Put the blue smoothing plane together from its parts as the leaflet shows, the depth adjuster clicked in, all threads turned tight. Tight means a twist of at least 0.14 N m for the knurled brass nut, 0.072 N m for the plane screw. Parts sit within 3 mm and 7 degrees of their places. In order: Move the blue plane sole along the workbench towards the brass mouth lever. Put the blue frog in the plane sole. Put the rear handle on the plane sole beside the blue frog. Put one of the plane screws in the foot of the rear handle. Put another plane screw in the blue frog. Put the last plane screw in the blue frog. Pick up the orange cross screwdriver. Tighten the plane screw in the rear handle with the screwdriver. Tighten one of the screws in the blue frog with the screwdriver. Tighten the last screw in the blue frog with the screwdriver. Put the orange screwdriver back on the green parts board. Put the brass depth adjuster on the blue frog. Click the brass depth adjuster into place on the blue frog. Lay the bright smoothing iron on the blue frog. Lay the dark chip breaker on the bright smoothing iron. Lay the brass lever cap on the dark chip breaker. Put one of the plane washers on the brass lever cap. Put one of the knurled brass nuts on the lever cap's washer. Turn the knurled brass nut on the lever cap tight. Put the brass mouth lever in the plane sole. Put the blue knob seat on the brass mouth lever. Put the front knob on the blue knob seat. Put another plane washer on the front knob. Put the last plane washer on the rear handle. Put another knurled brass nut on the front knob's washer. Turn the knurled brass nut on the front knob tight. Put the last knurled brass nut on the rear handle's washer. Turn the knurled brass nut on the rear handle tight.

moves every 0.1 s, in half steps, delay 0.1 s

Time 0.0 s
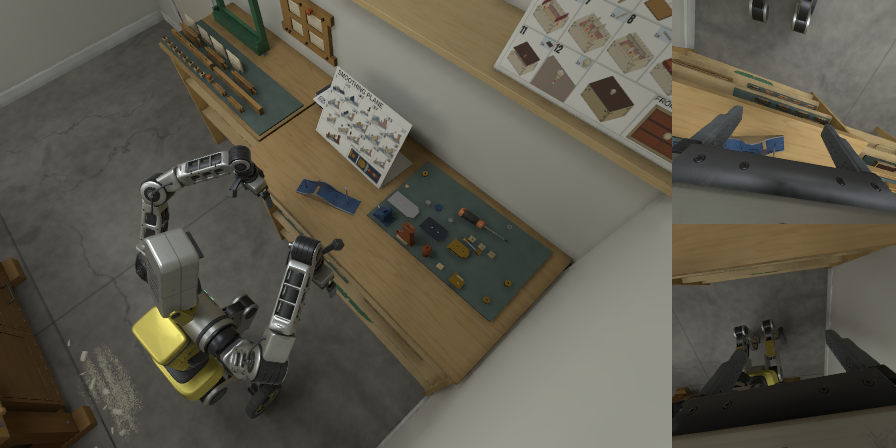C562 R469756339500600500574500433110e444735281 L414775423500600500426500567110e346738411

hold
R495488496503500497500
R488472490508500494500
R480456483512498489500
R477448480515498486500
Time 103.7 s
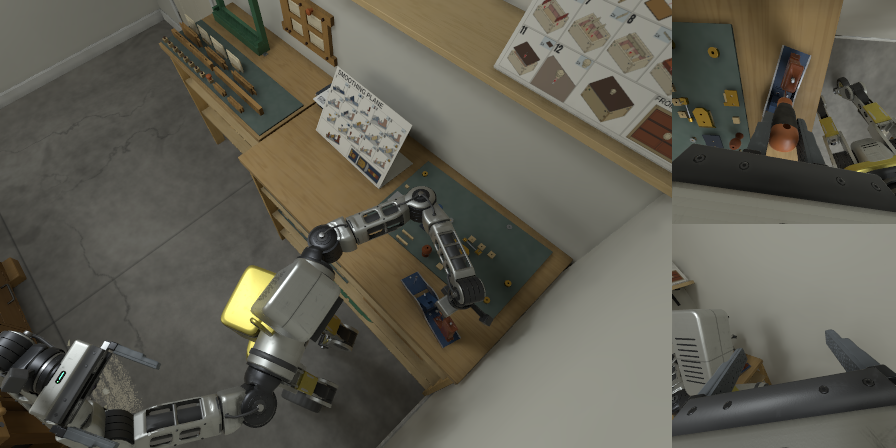C562 R412658256592524469470493405110e372710243 L563784326496599510406500467031e546739390

L502506501498616499500
L503506500500614500500
L501506498500614500500
L501506498499616502500
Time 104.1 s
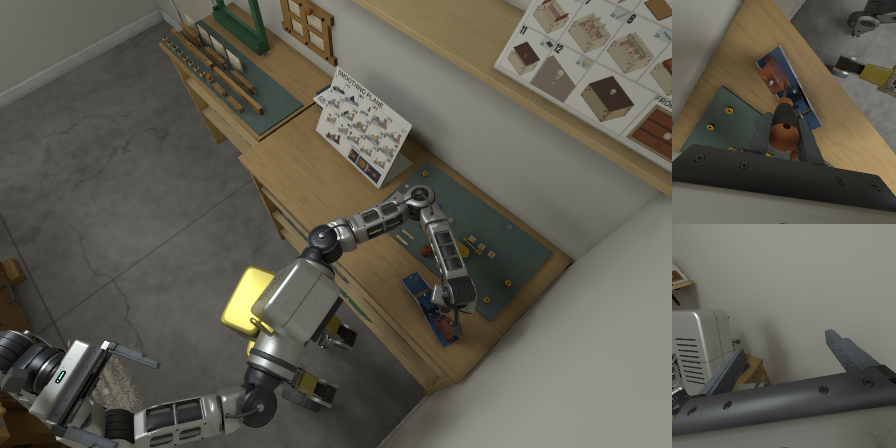C562 R412658256592524469470493405110e372710243 L563784327505599509413500549031e545740391

L502506501499616502500e490502523
L500506500499616502500
L500506500499616502500
L501506498500616500500
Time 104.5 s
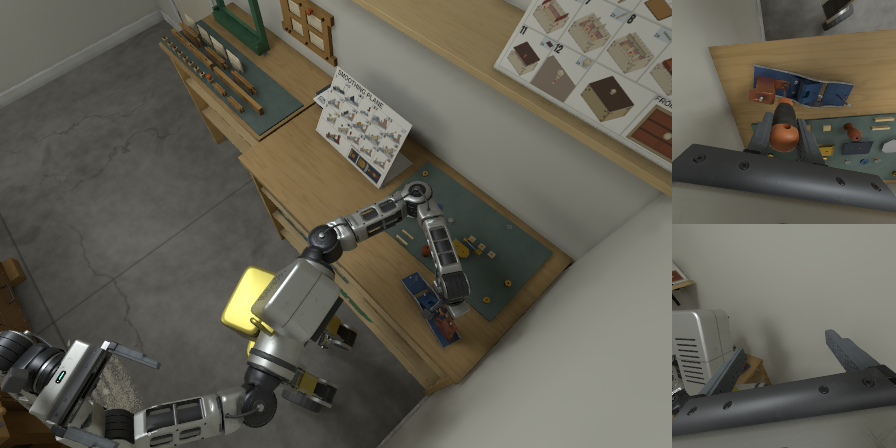C562 R412658256592524469470493405110e372710243 L563784327510599502480500598031e543741396

L500506500500608500500
L500506500500568500500
L500506500500526500500
hold
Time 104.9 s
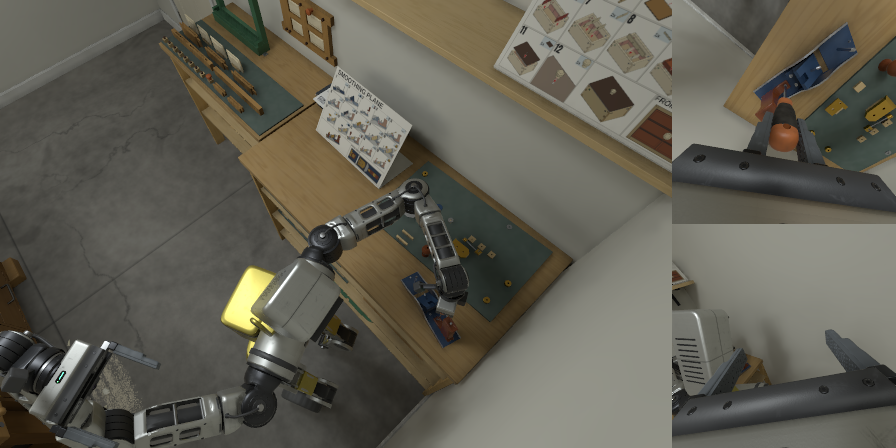C562 R412658256592524469470493405110e372710243 L563784327510599496541500591031e542742398

hold
L502498501
L502492501500492500500
L500492500500452500500e502488494
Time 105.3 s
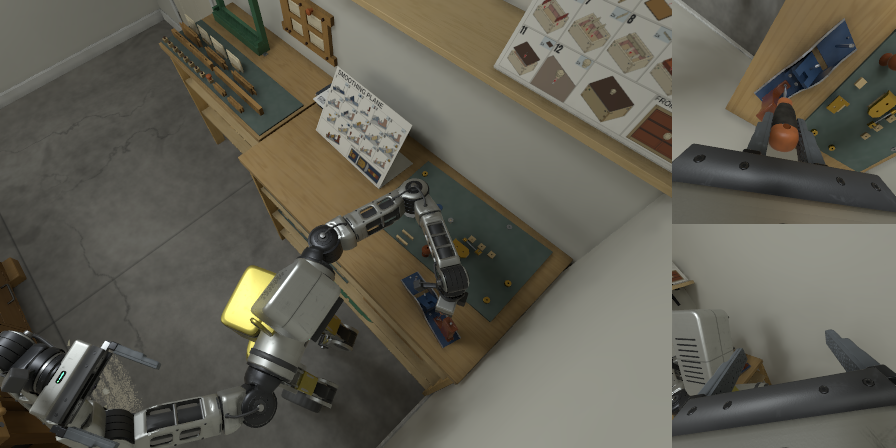C562 R412658256592524469470493405110e372710243 L564783327510599496539500592031e542742398

L498496499500410500500e506486487
L500498500500392500500
L500498500500388500500
L500500500500386500500
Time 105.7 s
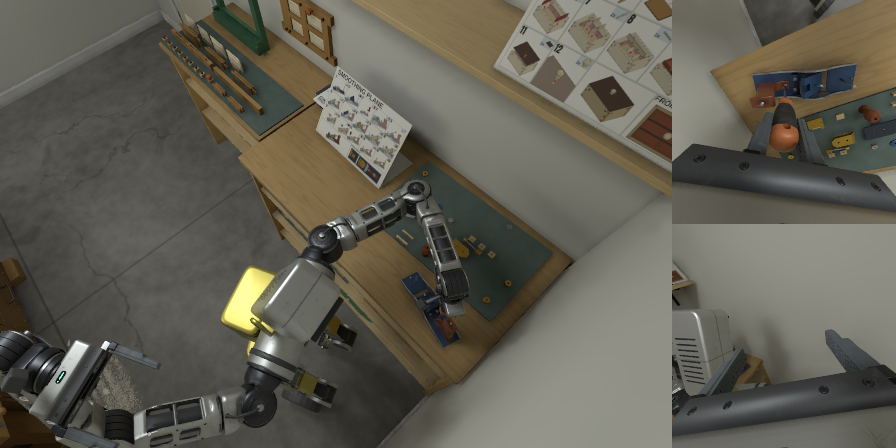C562 R412658256592524469470493405110e372710243 L563783327510599503467500594031e544740394

L500500500500386500500
L500500500498386499500e506494484
L498500499498386499500
L500498500500386500500
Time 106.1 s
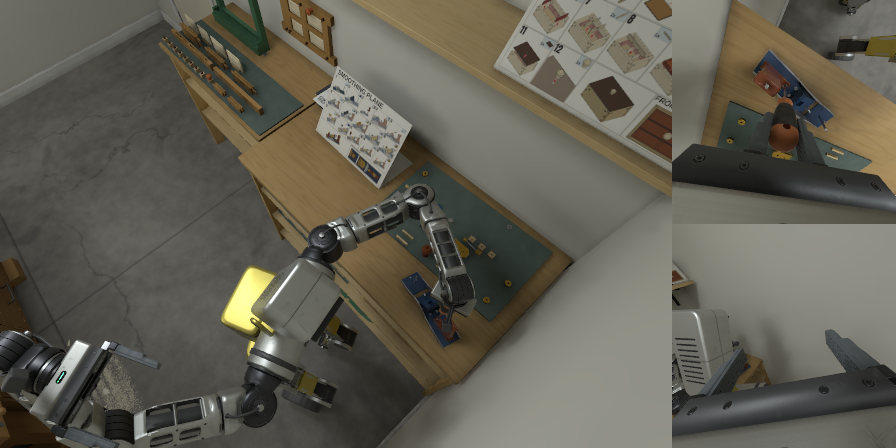C562 R412658256592524469470493405110e372710243 L563783327504600509407501536031e545739391

L500500500500386500500
L500500500501386498500e501494496
L500500500500386500500
L501498498500386500500
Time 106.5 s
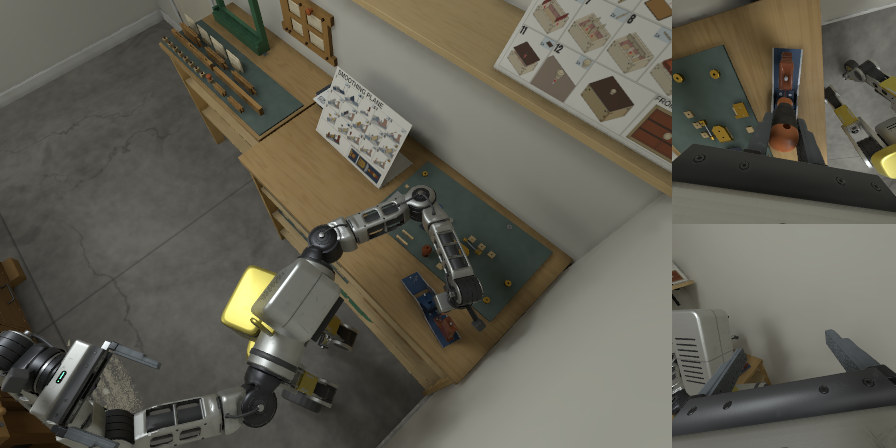C562 R412658256592524469470493405110e372710243 L563783327495599509412500453031e545739390

L500500500500386500500
L500500500501388498500
L500500500501388498500e494494513
L500498500500386500500
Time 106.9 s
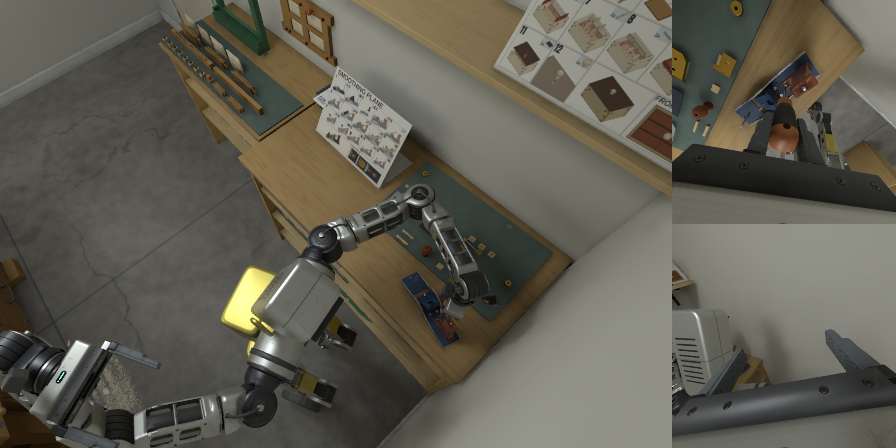C562 R412658256592524469470493405110e372710243 L563783326490599503477501403031e545739392

L500498500500386500500
L500500500500386500500
L500500500500386500500
L500500500500386500500e490492518
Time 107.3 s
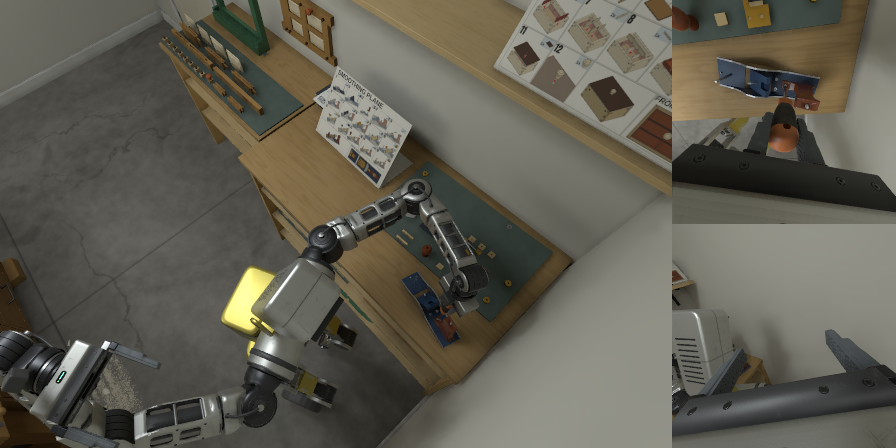C562 R412658256592524469470493405110e372710243 L563783326491599494559500419031e543738396

L500500500500394500500
L500502500500434500500
L500504500500476500500
L500506500
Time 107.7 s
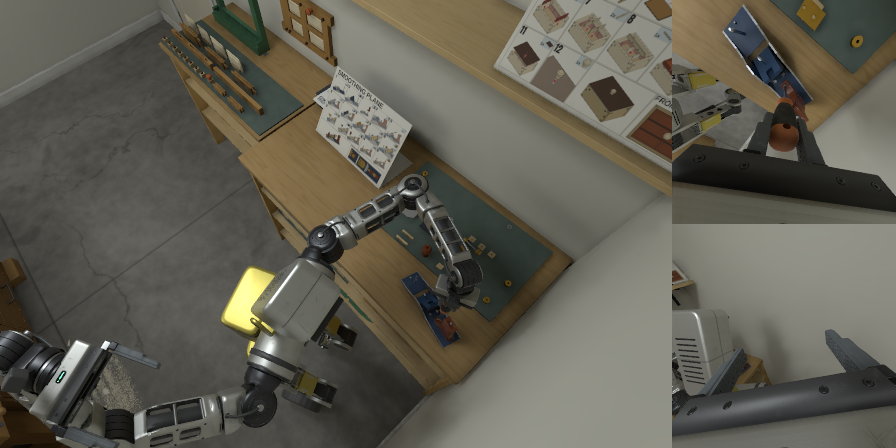C562 R412658256592524469470493405110e372710243 L564783326495599490591500458031e541738399

L500508500500508500500
L500508500501548498500
L500506500501590498500
L502506501500610500500
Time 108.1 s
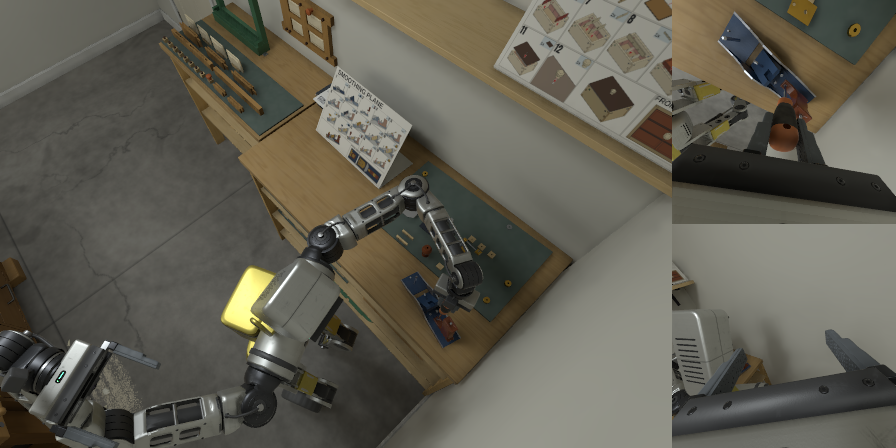C562 R412658256592524469470493405110e372710243 L563784326493599493572500430031e542738397

L502506501500614500500
L500506500501616498500e510500479
L500506500501616498500
L502506501500616500500
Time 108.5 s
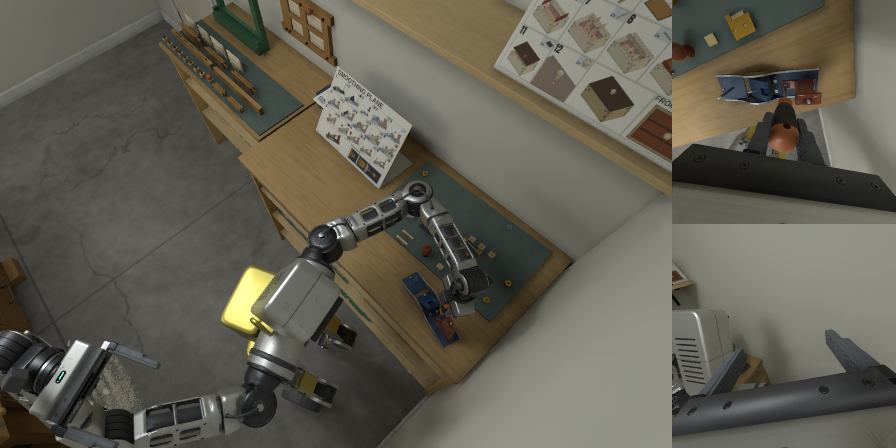C562 R412658256592524469470493405110e372710243 L563784326490599501495501400031e544739393

L503506500500616500500
L503506500498616499500e504496490
L502506501498616499500
L502506501498614499500
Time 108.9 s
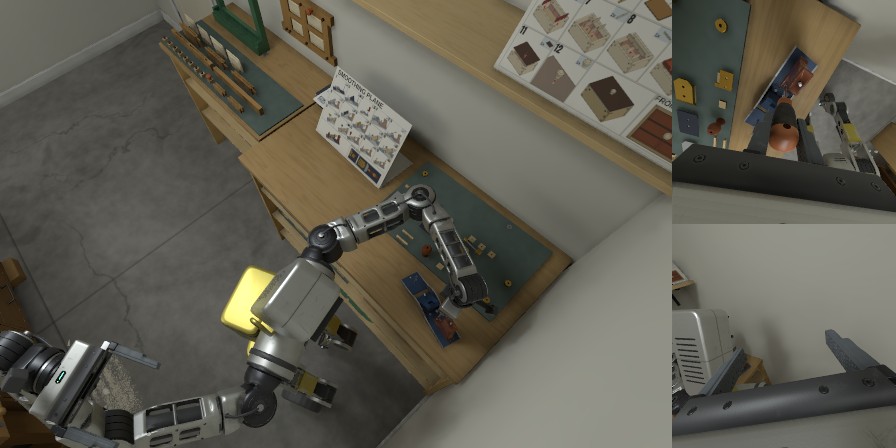C562 R412658256592524469470493405110e372710243 L563784327494599509421500439031e545738390

L503506500498614499500
L501506498500616500500
L501506498498616499500
L501506498497616500500
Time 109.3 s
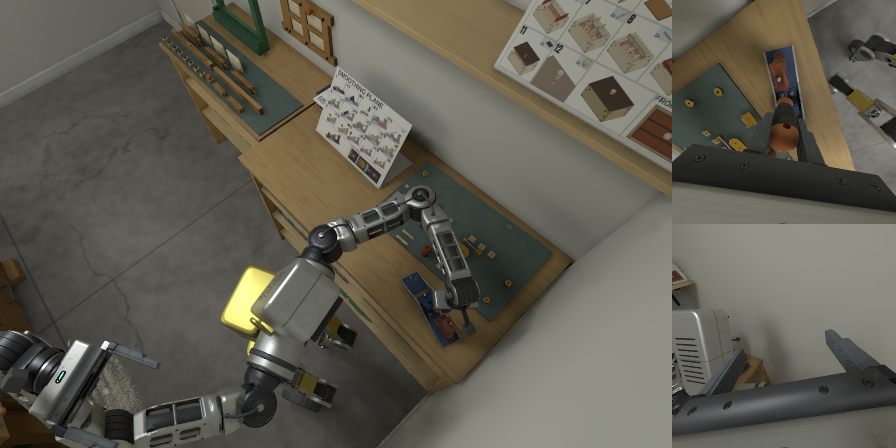C562 R412658256592524469470493405110e372710243 L563784327502599511402500519031e545739390

L503506500499616502500
L501506498499616502500e493502518
L500506500499616502500
L500506500499616502500
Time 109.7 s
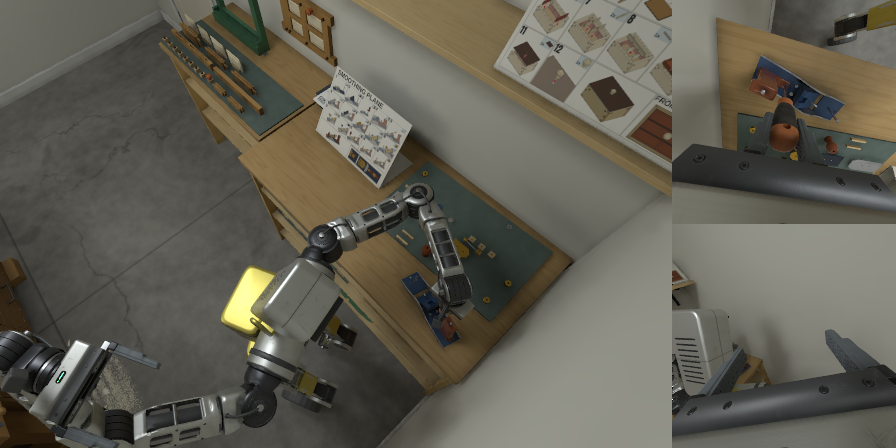C562 R412658256592524469470493405110e372710243 L563784327509599505451500587031e544740394

L500506500499616502500
L500506500499616502500
L500506500499608502500e491504516
L498506499500568500500
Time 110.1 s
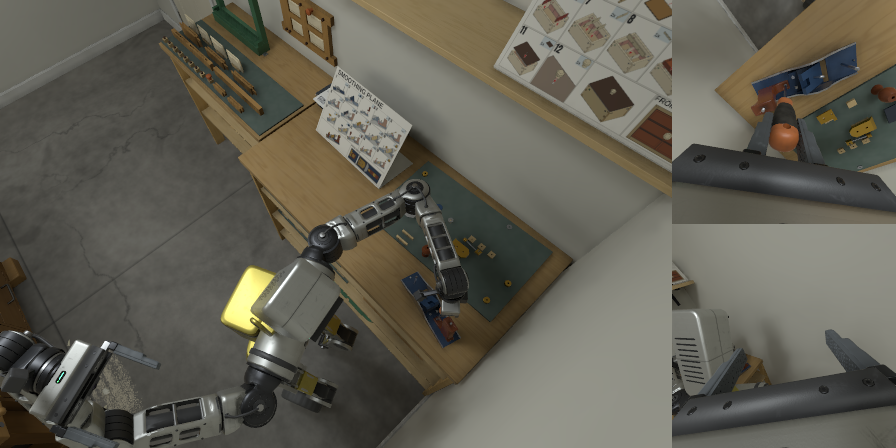C562 R412658256592524469470493405110e372710243 L564784327510599496531500595031e542741398

hold
hold
hold
L500498500
L500492500499494502500
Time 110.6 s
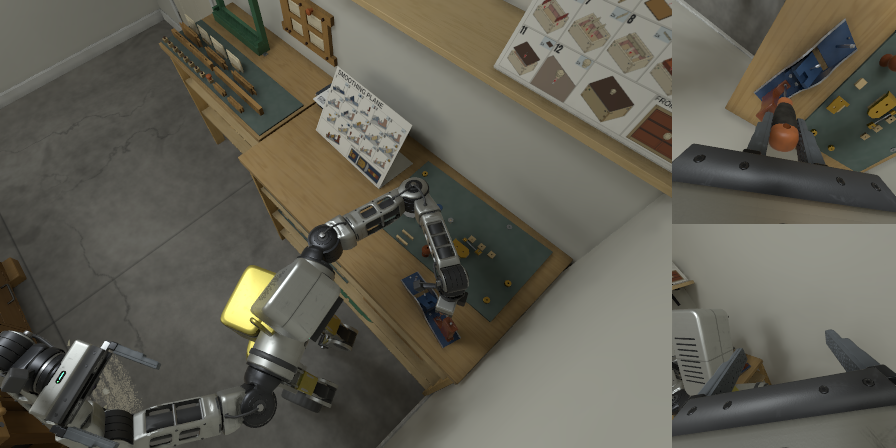C562 R412658256592524469470493405110e372710243 L563784327510599495541500591031e542741398

L500492500500454500500
L500496500500410500500
L500498500500390500500
L500498500500388500500e507486482
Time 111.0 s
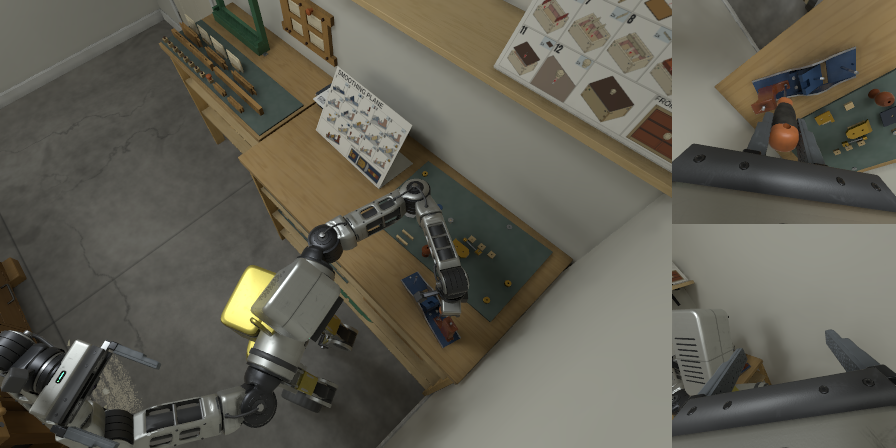C562 R412658256592524469470493405110e372710243 L563783327510599501487501599031e543741396

L500500500500388500500
L500500500500386500500
L500500500500386500500
L500500500500386500500
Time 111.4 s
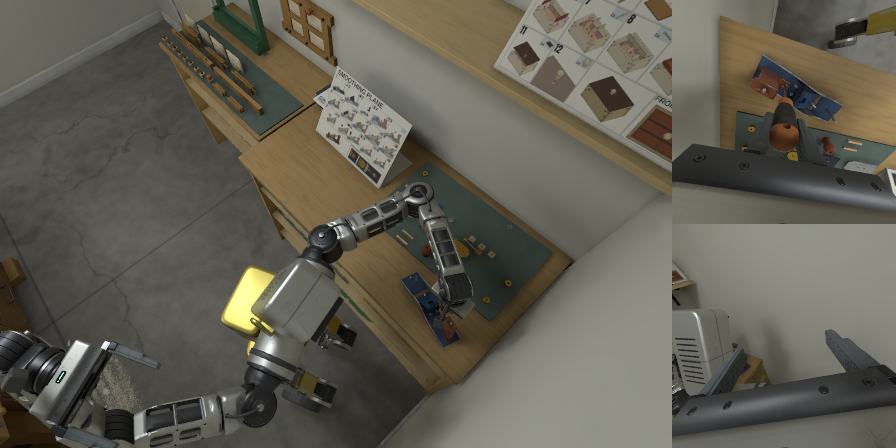C562 R412658256592524469470493405110e372710243 L563783327506599508417500555031e545739392

L498500499500386500500
L498498499501386498500
L501498498501386498500e501494496
L500500500498386499500
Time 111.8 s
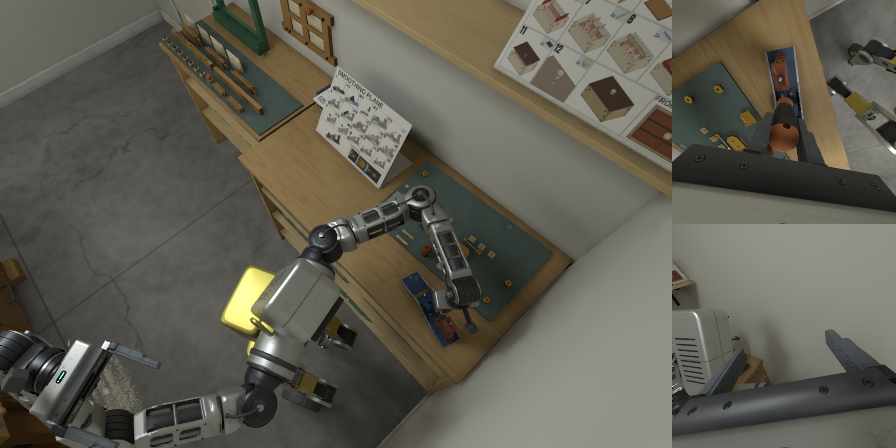C562 R412658256592524469470493405110e372710243 L563783326497599510404500473031e546738390

L500500500498386499500
L500500500500386500500
L500500500500386500500e496494507
L502500501500386500500
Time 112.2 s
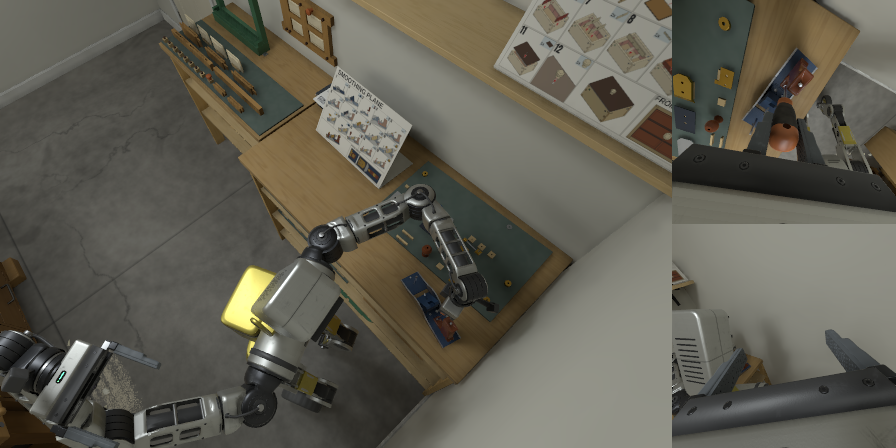C562 R412658256592524469470493405110e372710243 L563783326491599504458500409031e545738391

L500500500500386500500
L500500500500388500500
L500500500500388500500
L500498500500386500500e490490518
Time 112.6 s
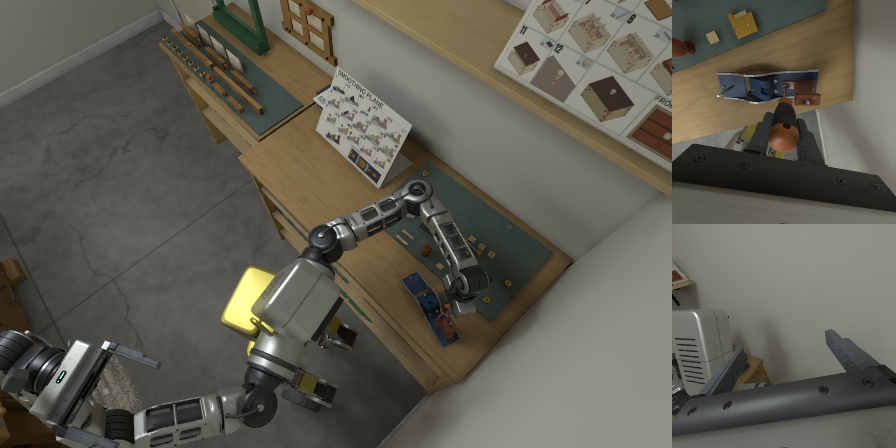C562 R412658256592524469470493405110e372710243 L564783326491599496540500408031e543738395

L500498500502386501500
L500500500500394500500
L500502500500434500500
L500504500500476500500
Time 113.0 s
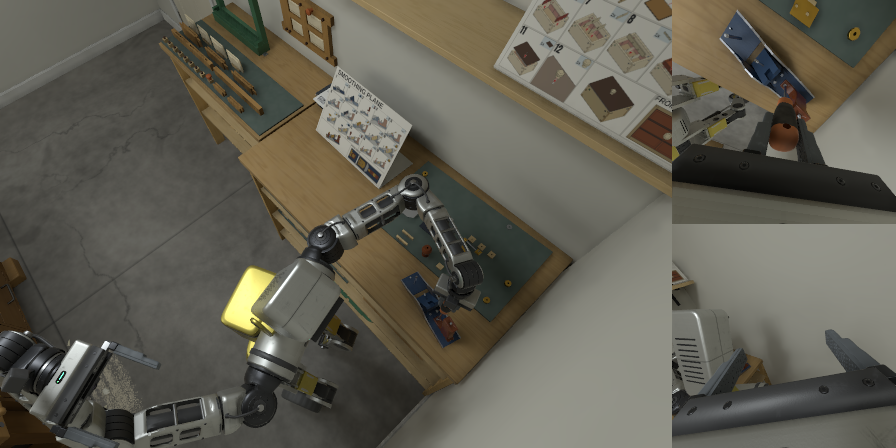C562 R412658256592524469470493405110e372710243 L564783326495599491590500457031e541737399

L500508500
L500508500500508500500
L502506501501548498500
L502506501501590498500
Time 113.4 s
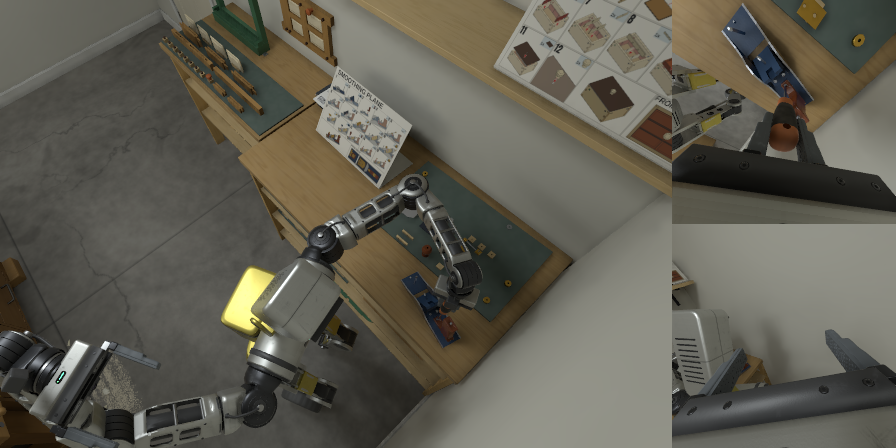C562 R412658256592524469470493405110e372710243 L563784326494599491584500445031e541738398

L502506501501610498500
L502506501501614498500
L502506501501616498500e509496481
L502506501500616500500
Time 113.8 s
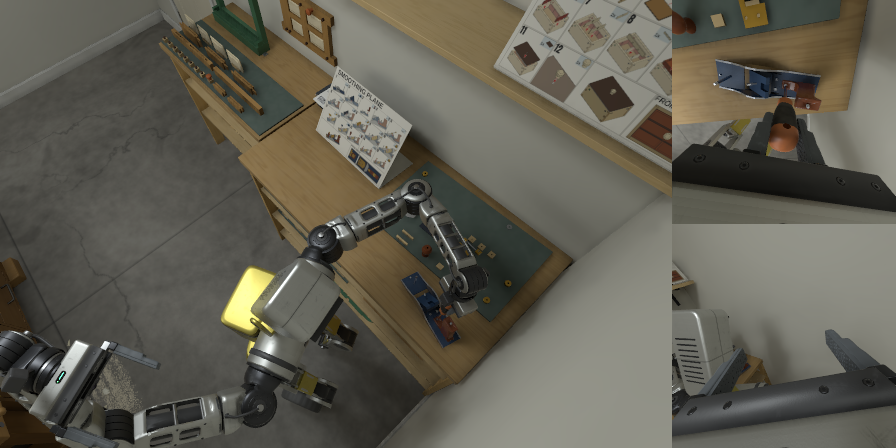C562 R412658256592524469470493405110e372710243 L563784326489599499516500401031e544738394

L502506501498616499500
L503506500498616499500
L501506498498616499500
L501506498498614499500
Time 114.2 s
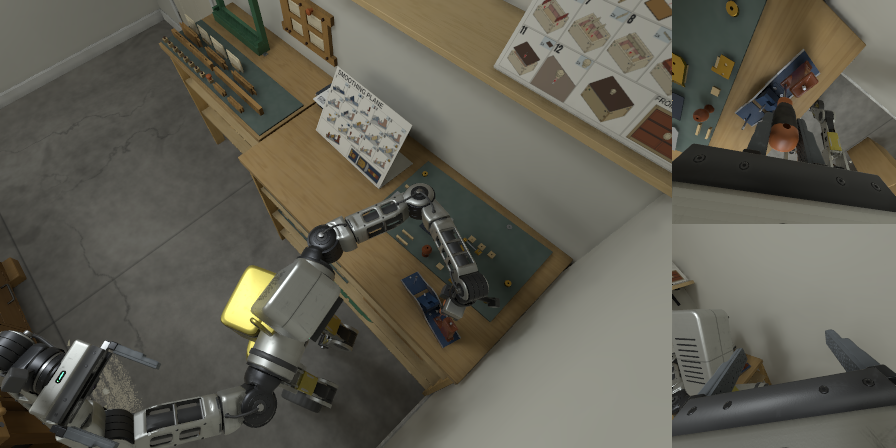C562 R412658256592524469470493405110e372710243 L563784327491599507436500423031e545739390

L501506498498616499500
L501506498498616499500e500500500
L501506498497616500500
L503506500497616500500
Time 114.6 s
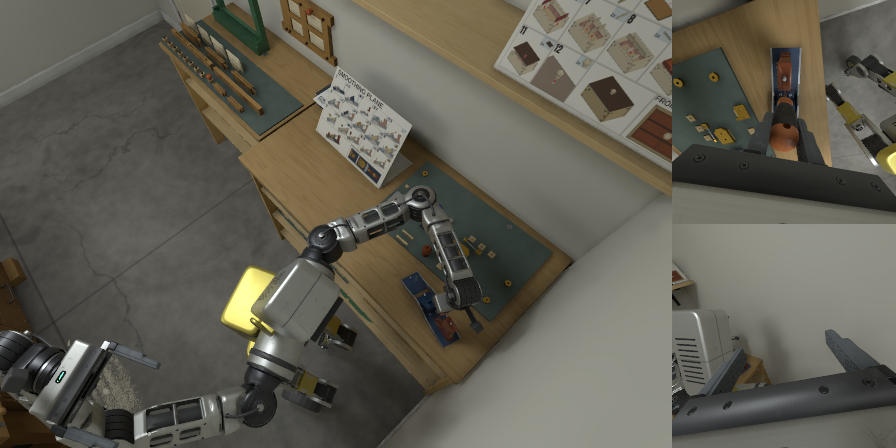C562 R412658256592524469470493405110e372710243 L563784327500599511400500498031e546739390

L501506498497616500500
L501506498497614500500e493502518
L501506498499614502500
L501506498499616502500
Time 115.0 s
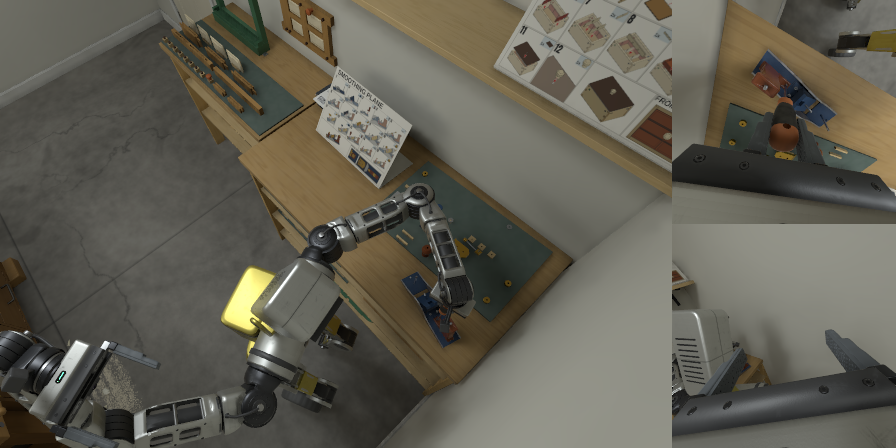C562 R412658256592524469470493405110e372710243 L563784327508599507433500574031e544739393

L500506500499616502500
L500506500499616502500
L500506500499616502500e490506521
L500506500499608502500
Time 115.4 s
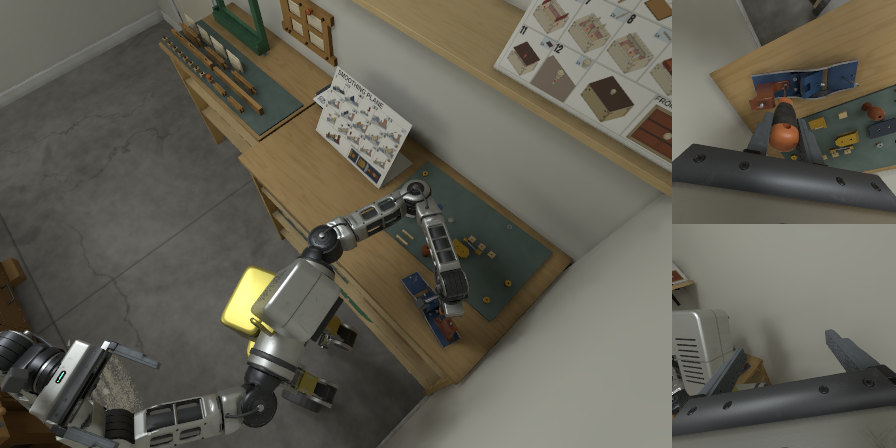C562 R412658256592524469470493405110e372710243 L564784327510599498512500599031e542741397

L498506499502568501500
L498506499502526501500
hold
hold
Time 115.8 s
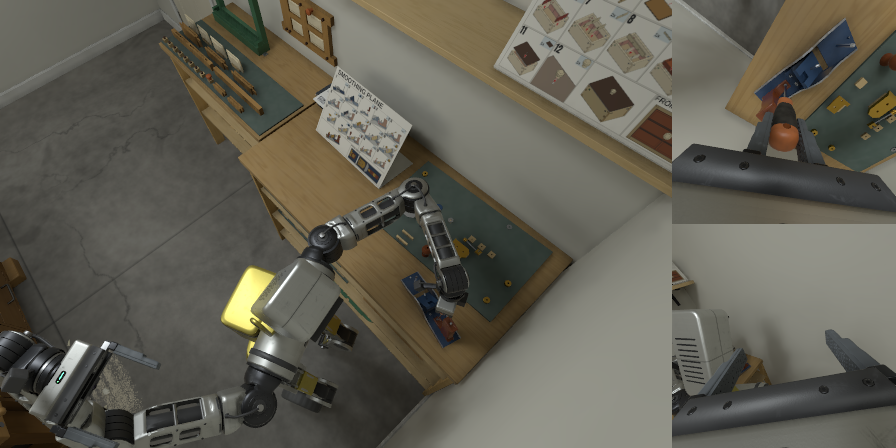C562 R412658256592524469470493405110e372710243 L564784326510599496542500591031e542741398

L499500502
L499492502499492502500
L500492500500452500500
L500494500502410501500
L498498499500392500500e507486482
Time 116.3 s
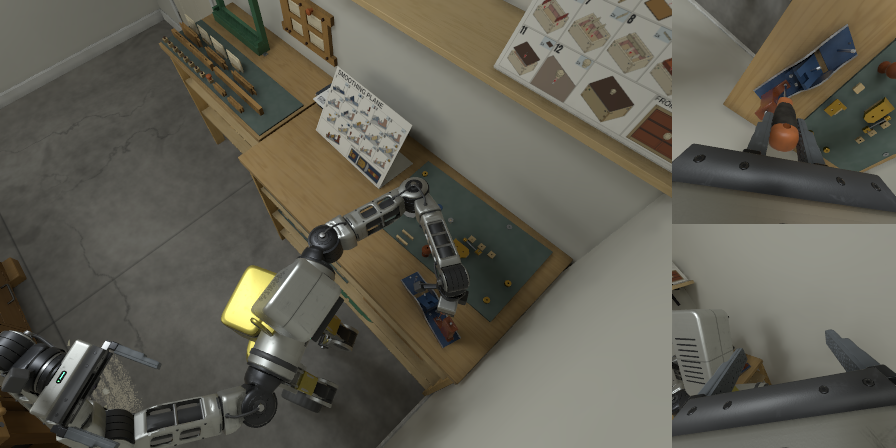C562 R412658256592524469470493405110e372710243 L563783327510599498518500598031e543740397

L500500500500388500500
L500500500500386500500
L500500500500386500500
L500500500500386497500
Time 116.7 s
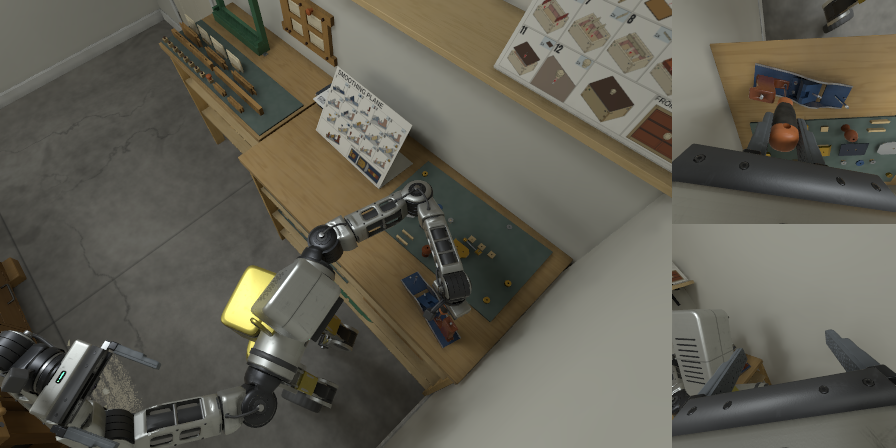C562 R412658256592524469470493405110e372710243 L563783327508600505447500585031e544739394

L500500500501386498500
L498500499500386500500e504492490
L498500499498386499500
L500498500498386499500
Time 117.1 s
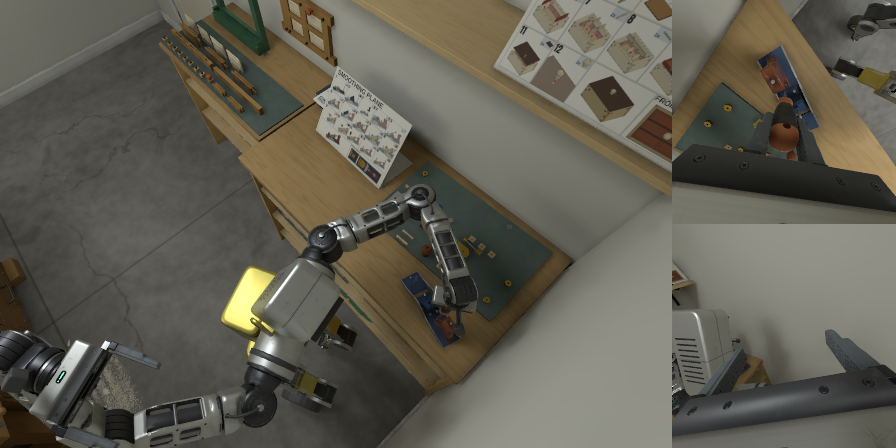C562 R412658256592524469470493405110e372710243 L563783326501599510400500505031e545738390

L500498500500386500500
L500500500500386500500
L501500498501388498500
L500500500500388500500e494494513
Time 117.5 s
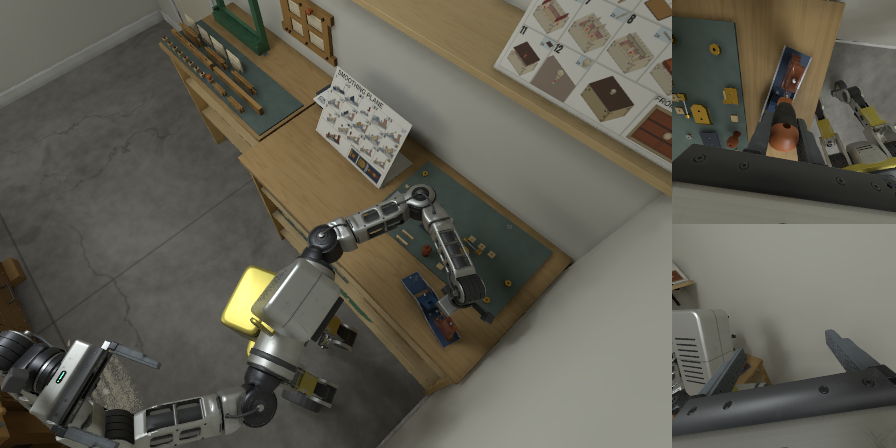C562 R412658256592524469470493405110e372710243 L563783326493599507431500428031e545738391

L500500500500386500500
L502498501500386500500
L500498500500386500500
L500500500500386500500
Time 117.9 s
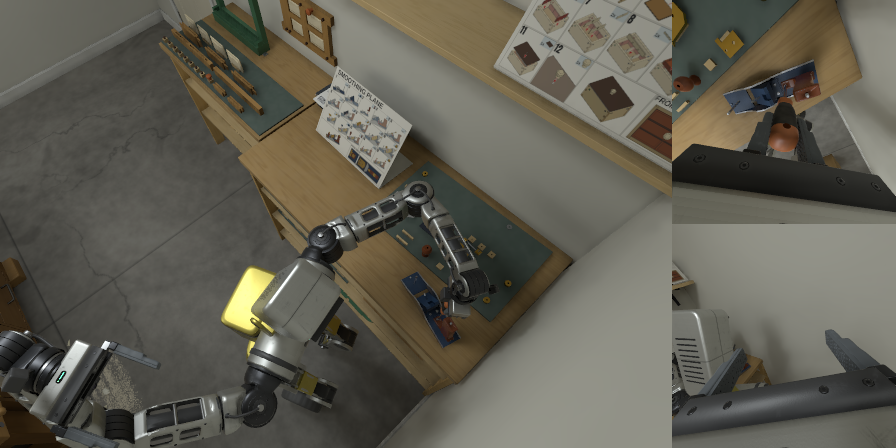C562 R412658256592524469470493405110e372710243 L564783326490599499509500400031e543737394

L500500500500386500500e489494522
L500500500500386500500
L500500500500394500500
L500502500502434501500
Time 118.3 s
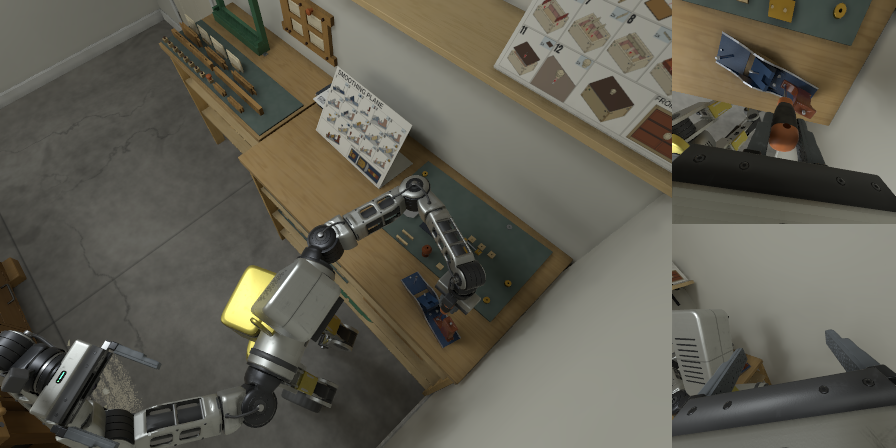C562 R412658256592524469470493405110e372710243 L563783326494599492581500441031e541737399

L500504500502476501500
L500506500
L500508500500508500500
L502508501501548498500
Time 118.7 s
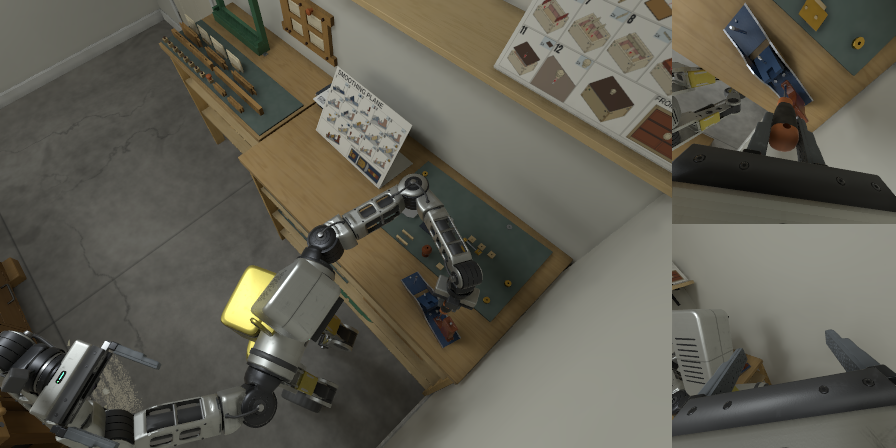C562 R412658256592524469470493405110e372710243 L563784326495599490591501458031e541737399

L502506501501590498500
L502506501501610498500e507498485
L502506501501614498500
L502506501500616497500
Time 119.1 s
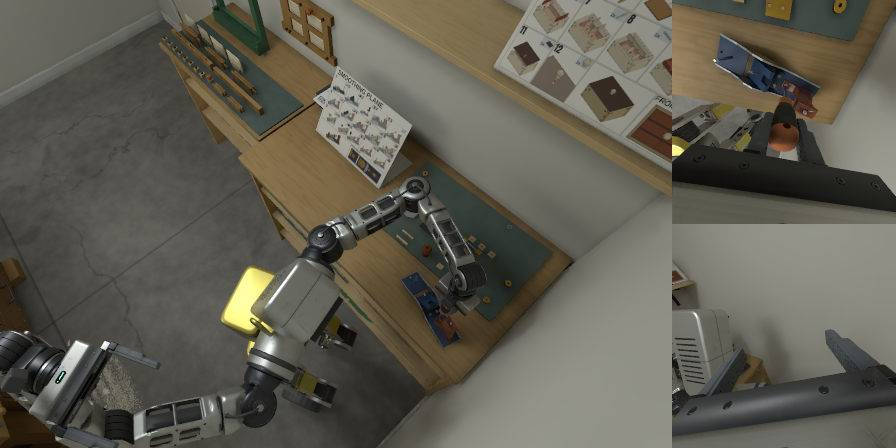C562 R412658256592524469470493405110e372710243 L563784326490599495546501411031e543737395

L502506501500616497500
L503506500498616499500
L503506500498616499500
L503506500498616499500
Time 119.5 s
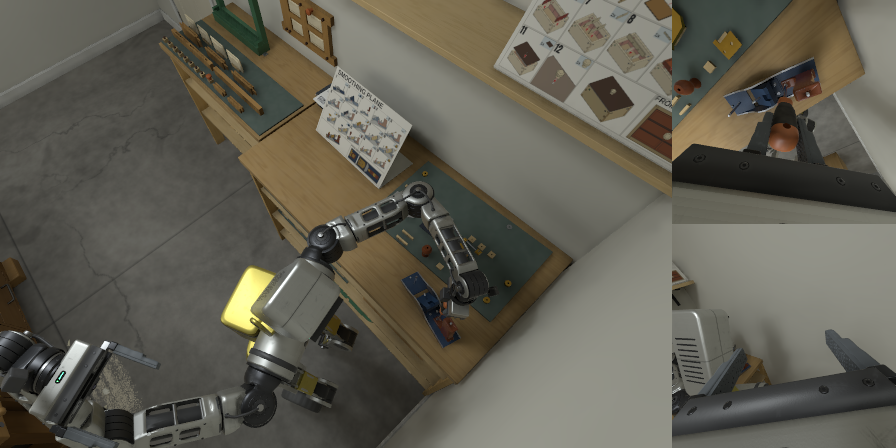C562 R412658256592524469470493405110e372710243 L563784327490599504463500407031e545738391

L503506500498614499500e502500494
L501506498498614499500
L501506498498616499500
L501506498497616500500
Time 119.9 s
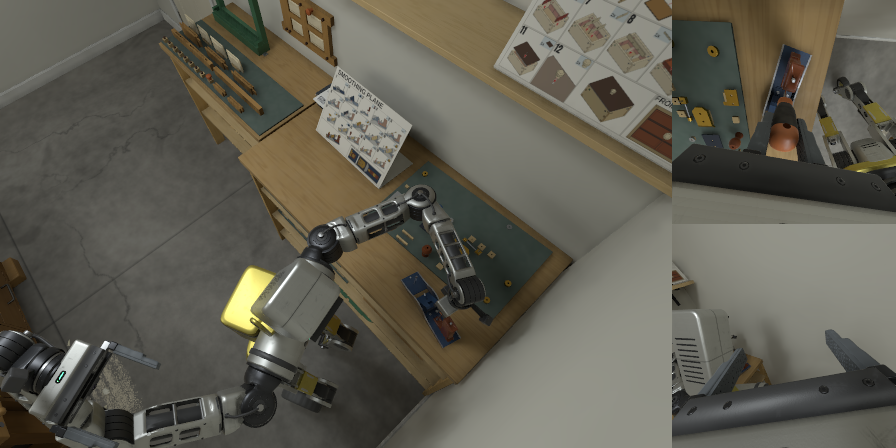C562 R412658256592524469470493405110e372710243 L563784327497599511406500466031e546738390

L503506500497616500500e495500512
L501506498497616500500
L501506498499616502500
L501506498499616502500
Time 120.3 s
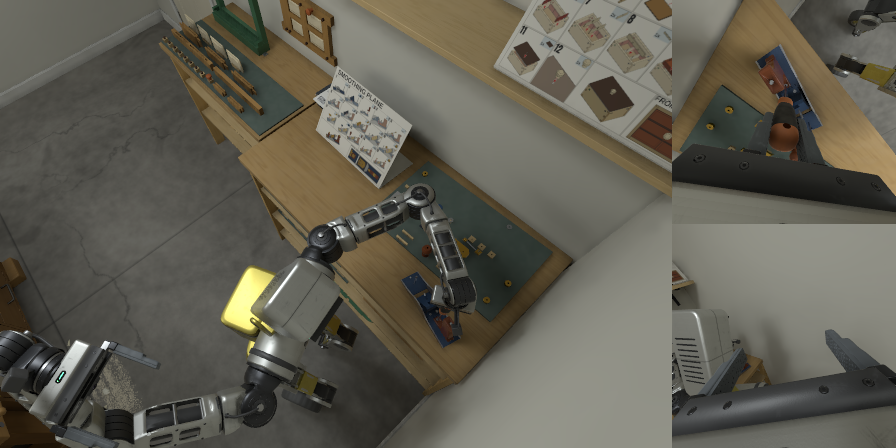C562 R412658256592524469470493405110e372710243 L563784327506599510413500550031e545738392

L500506500499616502500
L500506500499616502500
L500506500499614502500e490506521
L500506500500614503500
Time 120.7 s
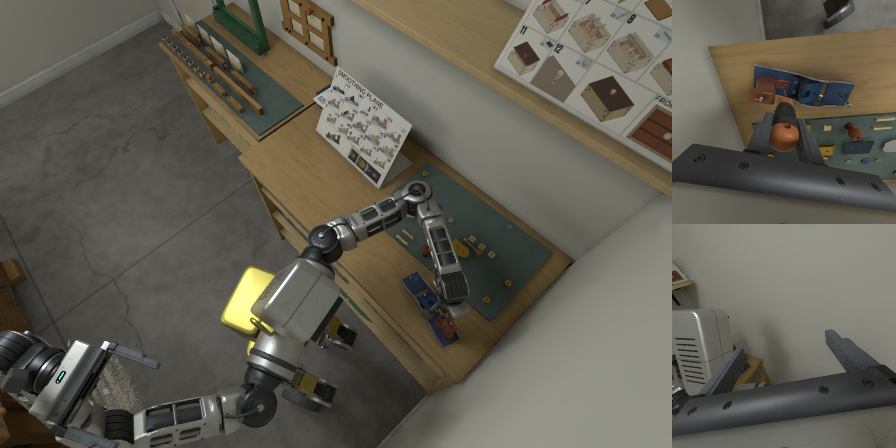C562 R412658256592524469470493405110e372710243 L564784327511599502481500598031e543740396

L498506499500608503500
L498506499502570501500
hold
hold
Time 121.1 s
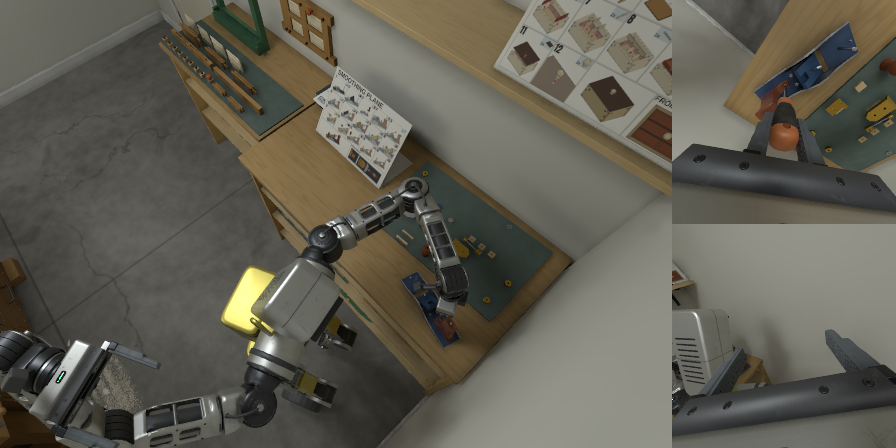C562 R412658256592524469470493405110e372710243 L564784326510599495541500591031e542741398

hold
L499500502
L499492502500494503500
L499492502500454503500
L500494500502410501500e506484487
